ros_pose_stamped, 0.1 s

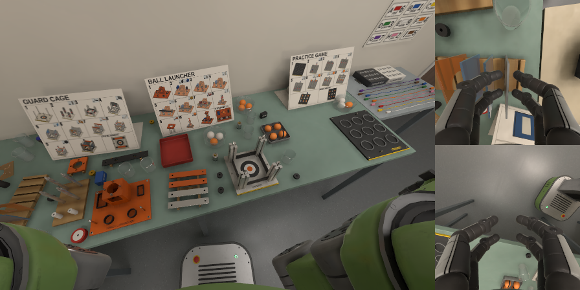R 228 -611 191, 0 0 -100, -47 88 0, 29, tips 19 -23 146, 18 23 147, -18 23 147, -18 -23 147. L 223 770 98, 0 0 -100, -100 -8 0, 17, tips 19 17 146, 18 -16 146, -18 -16 146, -18 16 146. Base. Camera 104 -4 729, 58 -4 -81, -6 -100 0
right_pose: {position: {x: 0.2283, y: -0.6115, z: 0.1913}, orientation: {x: 0.242, y: -0.970, z: 0.000, w: 0.001}}
right_gripper: {position: 0.0294}
right_thumb: {thumb_x: 0.0187, thumb_y: -0.0227, thumb_z: 0.1464}
right_index: {index_x: 0.0184, index_y: 0.0227, index_z: 0.1467}
right_middle: {middle_x: -0.0184, middle_y: 0.0230, middle_z: 0.1466}
right_ring: {ring_x: -0.0184, ring_y: -0.0230, ring_z: 0.1467}
left_pose: {position: {x: 0.2232, y: 0.7704, z: 0.0983}, orientation: {x: -0.735, y: 0.679, z: -0.001, w: 0.001}}
left_gripper: {position: 0.0169}
left_thumb: {thumb_x: 0.0187, thumb_y: 0.0167, thumb_z: 0.1464}
left_index: {index_x: 0.0184, index_y: -0.0162, index_z: 0.1462}
left_middle: {middle_x: -0.0184, middle_y: -0.0157, middle_z: 0.1460}
left_ring: {ring_x: -0.0184, ring_y: 0.0159, ring_z: 0.1460}
base: {forward: 0.0000, left: 0.0000, turn_left: 0.000}

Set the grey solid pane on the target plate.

right_pose: {position: {x: 0.2283, y: -0.6115, z: 0.1913}, orientation: {x: 0.242, y: -0.970, z: -0.001, w: 0.000}}
right_gripper: {position: 0.0296}
right_thumb: {thumb_x: 0.0180, thumb_y: -0.0233, thumb_z: 0.1470}
right_middle: {middle_x: -0.0184, middle_y: 0.0234, middle_z: 0.1462}
right_ring: {ring_x: -0.0184, ring_y: -0.0230, ring_z: 0.1472}
left_pose: {position: {x: 0.2240, y: 0.7700, z: 0.0984}, orientation: {x: -0.735, y: 0.678, z: -0.002, w: 0.001}}
left_gripper: {position: 0.0113}
left_thumb: {thumb_x: 0.0187, thumb_y: 0.0117, thumb_z: 0.1464}
left_index: {index_x: 0.0184, index_y: -0.0122, index_z: 0.1462}
left_middle: {middle_x: -0.0184, middle_y: -0.0117, middle_z: 0.1460}
left_ring: {ring_x: -0.0184, ring_y: 0.0119, ring_z: 0.1460}
base: {forward: 0.0000, left: -0.0002, turn_left: 0.000}
